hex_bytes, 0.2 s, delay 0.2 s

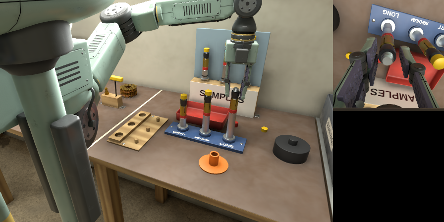R 209 282 666, 0 100 0, -98 0 20, 32. Base. Camera 1236, 0 47 88, 100 1 0

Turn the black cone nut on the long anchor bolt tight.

80080080080180F2B6BBD800800800
